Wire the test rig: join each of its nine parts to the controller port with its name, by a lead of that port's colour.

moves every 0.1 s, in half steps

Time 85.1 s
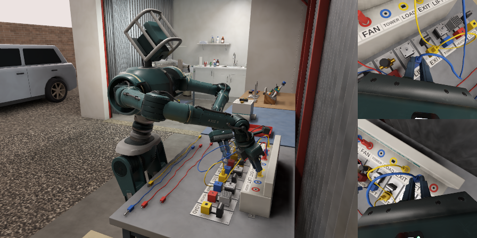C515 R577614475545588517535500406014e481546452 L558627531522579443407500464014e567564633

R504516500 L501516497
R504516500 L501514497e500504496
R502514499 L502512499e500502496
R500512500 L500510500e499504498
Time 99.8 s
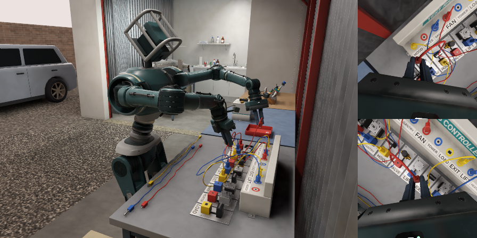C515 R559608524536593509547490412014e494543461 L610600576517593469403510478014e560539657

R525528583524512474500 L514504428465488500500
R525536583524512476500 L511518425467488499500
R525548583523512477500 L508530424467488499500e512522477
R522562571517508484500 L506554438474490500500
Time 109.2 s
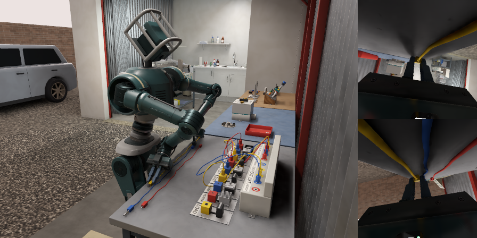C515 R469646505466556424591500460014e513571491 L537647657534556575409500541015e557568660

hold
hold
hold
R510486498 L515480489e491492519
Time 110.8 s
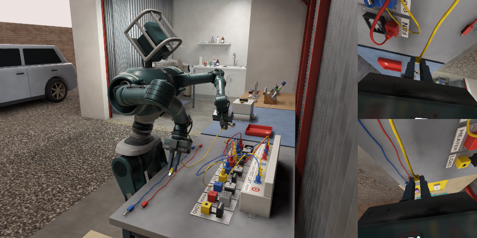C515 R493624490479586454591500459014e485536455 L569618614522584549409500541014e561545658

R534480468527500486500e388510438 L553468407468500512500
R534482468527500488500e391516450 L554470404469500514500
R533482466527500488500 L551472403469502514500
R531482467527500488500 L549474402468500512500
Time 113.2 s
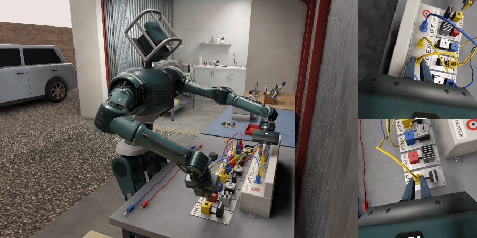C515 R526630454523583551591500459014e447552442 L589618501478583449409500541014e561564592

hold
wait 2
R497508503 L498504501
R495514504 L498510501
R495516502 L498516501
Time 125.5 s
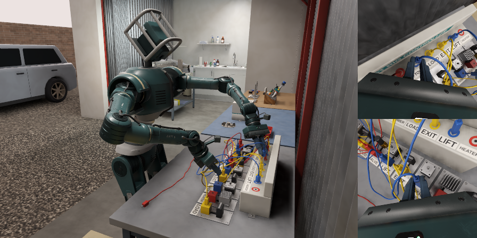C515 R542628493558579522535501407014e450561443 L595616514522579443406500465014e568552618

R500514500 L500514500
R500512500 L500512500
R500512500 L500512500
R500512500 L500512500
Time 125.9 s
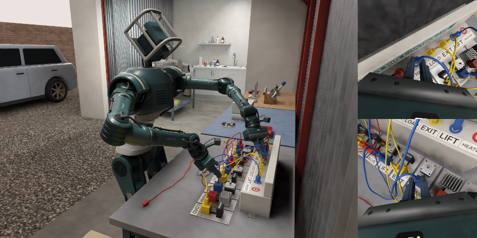C515 R542630493558579522535500407014e451563443 L595619514522579443406500465014e568554617

R500508500 L500508500
hold
hold
R500512500 L500512500
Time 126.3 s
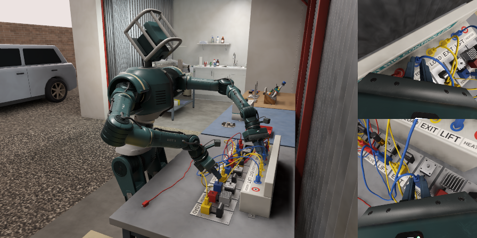C515 R542632493558579522535501406014e451563443 L595620514522579443406500465014e568554617

R500524500 L500524500
R500532500 L500532500
R500536500 L500536500
R500540500 L500540500
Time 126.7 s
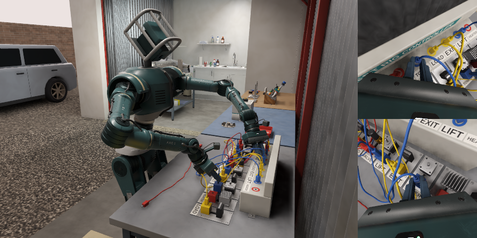C515 R542635493559578522536500407014e451565444 L595623514522578442406501465014e568557617

R500546500499500503500 L502546499
R500536500 L502536499
R500530500 L500530500
R500514500 L500514500
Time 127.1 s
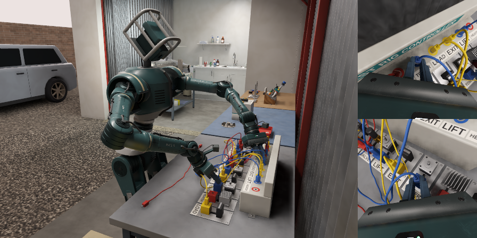C515 R542637493560577522536499407014e451566444 L595625514523578441406500465014e568559616

R500498500 L500498500
R500496500 L500496500
L500494500
hold
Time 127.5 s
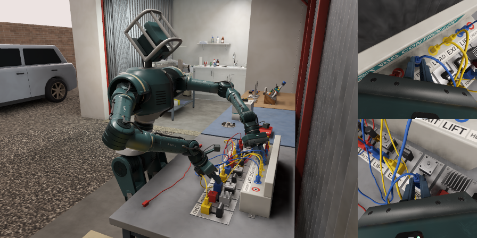C515 R542637493558578522536500407014e452566444 L595625514522579442406500465014e568558617

hold
R498496501501500502510 L501494502500500500510
hold
R497498499
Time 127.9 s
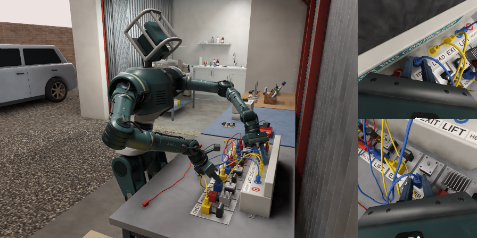C515 R542636493558578522536500407024e452566444 L595624514522579442406500465024e568558617

hold
R492492497 L497492508e502488505
R479474492 L490472522e504472524
R463454486495498502500 L481452541502500499500
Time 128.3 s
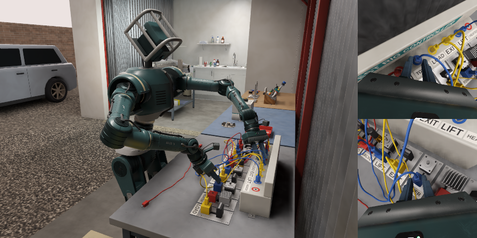C515 R540634492558579522536500407024e449564443 L594622517522579443406500465024e568555619

R449442479491496508500 L470440561509502500500
R446444476485492515500 L463446575518506501500
R452460475479488522500e481464495 L459464577529512501500
R458474475476486526500e498468496 L459480575535514500500
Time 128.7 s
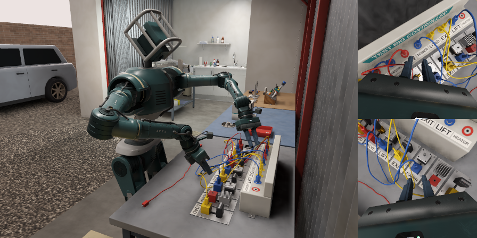C515 R530623488548586516541494409024e441556442 L587611531520585451405505469024e568546631

R459480476476486526500 L461488570538514501500
R459482476476488526500 L460494568538514501500
R460486478476488526500 L459496566538514501500
R460490478474488526500 L459500566538514501500e496468500
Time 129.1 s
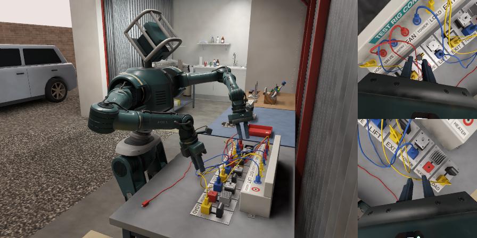C515 R522619484532594506549489414024e442552442 L580609544517594470403511479024e567539634

R456494480474486526500 L459504566538514501500e496470495
R454498481476486526500 L456510565537514499500e497476493
R454502481476488524500 L456514563537514499500
R455506483476488524500 L455516561538514501500
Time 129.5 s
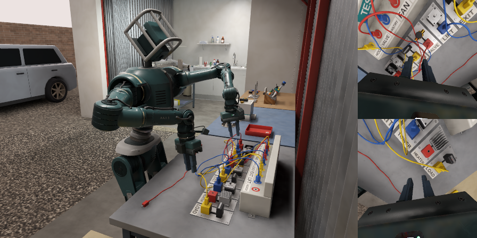C515 R511618479512599489561484423024e445550442 L571610560516599498401516495024e566533633

R454510485476486526500 L456518559538514501500
R455512487476486526500 L456520559537514499500
R453514488476488526500 L456522559537514499500
R454516490476488526500 L455526557537512499500e502496464
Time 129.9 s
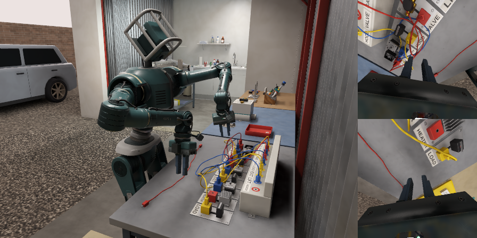C515 R503620476498597475571484431024e450551442 L563614571518596519402517508024e567532629

R455518491476488524500 L454528555537512499500e502500455
R455518491476488524500 L454528555537514499500e503506457
R457520491476486526500 L452528556536514502500e502516455
R457522492476486526500 L454530555536512502500
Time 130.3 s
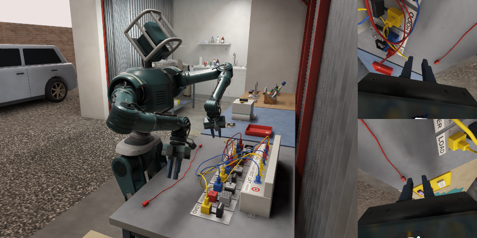C515 R492624474482588456580487442024e457553443 L552620585522587544404513524024e567534619

R456522495476488524500 L453532553537512499500
R457524497476488524500 L453534553537514499500
R459524496476488526500 L453534551535514500500
R455528498476488526500 L452542554533512501500
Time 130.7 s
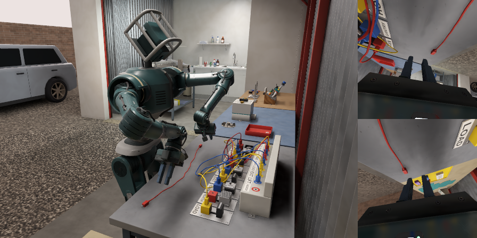C515 R483629474472574439587494452024e467559446 L542627596529572563407506536024e567542607

R452534499479488522500e541538524 L448550556529510501500
R449538503484490518500e530538519 L450550550520506500500
R453538503491494508500e513534514 L458544538509502500500
R466528502495498504500 L472530525
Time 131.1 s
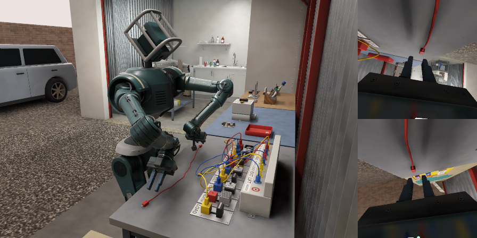C515 R474636474468562429591499458024e473567450 L533636606532562572409500541024e564556599

R483514501 L488514512500500500500
R494506501 L496504502
hold
hold
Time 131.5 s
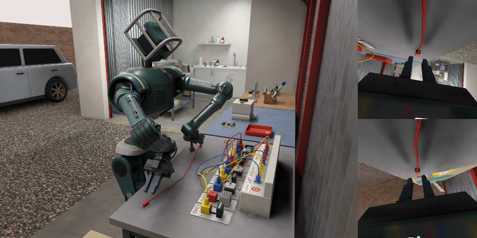C515 R470639474468561428591500459024e473569450 L530639608533562572409500541024e564558598

hold
R496506491502508499497 L506504513500500500497
R493514479500514500500 L511512526500498500500
R489522470500520500500 L515522535
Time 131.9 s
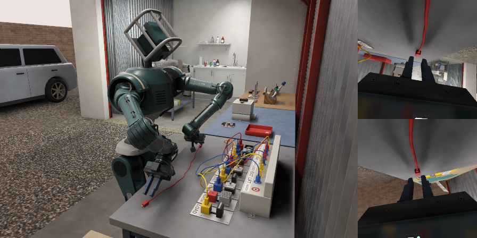C515 R469641471463561430588500453021e470568449 L532641612532562572408500540021e565558601

R487530471500520500500 L515528535500498500500e506518533
R490530476500514500500 L513530529e506526539
R494524485 L508526518e502528530
R497514493 L504516509e499518513
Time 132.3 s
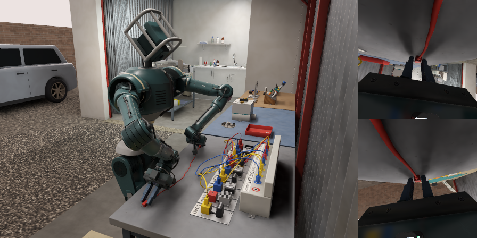C515 R467646467457561434584500445021e466568448 L534646617531562572408500540021e566563607

Le499506503
hold
R500500500500500500479 L500498500500500500479
hold
hold
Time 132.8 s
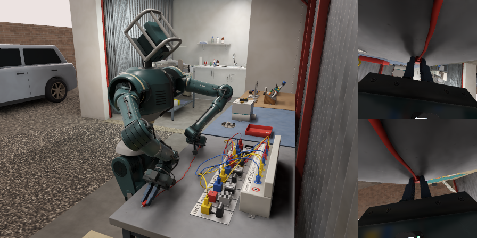C515 R467647467457561434584500445014e466569448 L534647617531562572408500540015e566563608

hold
hold
hold
R508480499 L506476493
R521456497502500499500 L514448483
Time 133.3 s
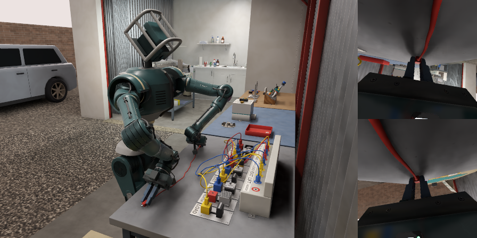C515 R467646467457561434584500446014e466568447 L534646617531562572408500540014e566562608

R536436493504502494500 L524428470496498502500
R547426488507504490500 L531420456492498501500
R558426483513506485500 L539420439484496503500
R565434478517508479500 L543428429477494503500
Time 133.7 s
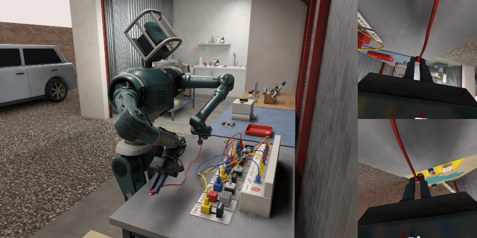C515 R477631464460568439582498443014e461557444 L541629607529567569408501538014e568546613

R568446475520510476500 L547440423473492503500
R569454472521510473500e457458491 L549446417469492503500e495442533
R568458470521510473500 L549450413467492504500e493454525
R569462472521510473500 L549456408465492504500e494466522
